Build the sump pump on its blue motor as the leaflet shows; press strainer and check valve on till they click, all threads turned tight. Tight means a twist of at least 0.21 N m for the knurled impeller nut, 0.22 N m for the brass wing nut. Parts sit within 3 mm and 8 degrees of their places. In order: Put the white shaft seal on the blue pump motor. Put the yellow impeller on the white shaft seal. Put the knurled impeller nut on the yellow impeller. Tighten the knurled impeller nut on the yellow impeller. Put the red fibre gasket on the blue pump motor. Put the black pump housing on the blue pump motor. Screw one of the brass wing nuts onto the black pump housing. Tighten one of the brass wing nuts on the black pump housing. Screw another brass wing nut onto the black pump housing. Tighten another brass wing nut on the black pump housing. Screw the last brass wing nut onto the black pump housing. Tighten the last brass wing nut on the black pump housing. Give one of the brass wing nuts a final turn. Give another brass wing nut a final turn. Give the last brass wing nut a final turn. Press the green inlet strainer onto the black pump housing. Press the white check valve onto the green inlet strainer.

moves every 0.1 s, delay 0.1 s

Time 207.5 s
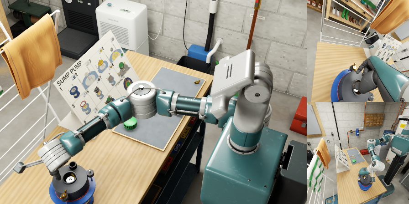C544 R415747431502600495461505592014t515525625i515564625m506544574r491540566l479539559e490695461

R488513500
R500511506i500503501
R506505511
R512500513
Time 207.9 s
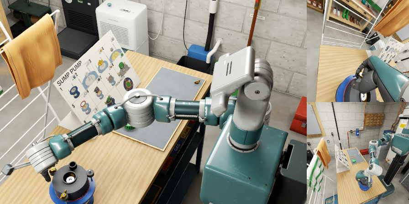C544 R408750432502600496461505592015t515525625i515567625m506544574r491540566l479539559e489696456

R518499509
R520500503i499501500
R520500497
R516501490
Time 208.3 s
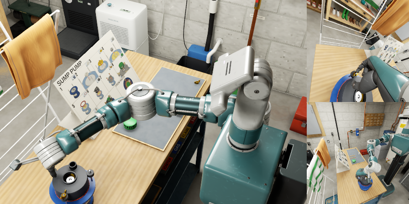C544 R413750435501600496461504592016t515525625i516569626m506544574r491540566l479539559e490696463

R511500485i499497499e499499497
R505495486i500496499
R500489492i500495499
R485488497i500494499
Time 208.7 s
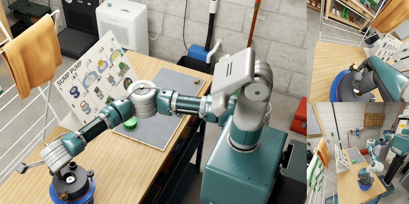C544 R417749432501600496461505592017t515525625i514571626m506544574r491540566l479539559e490695463

R471494499
R474504500i500499500
R487512501i500501501
R500512506
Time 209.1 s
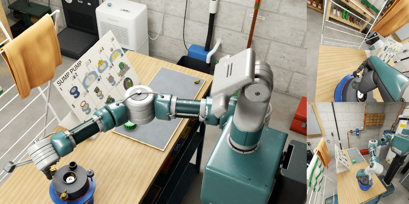C544 R409747431502600495461505592015t515525625i515567625m506544574r491540566l479539559e488694455

R506505511i500501500
R513500513
R518499510
R520499503e505499518
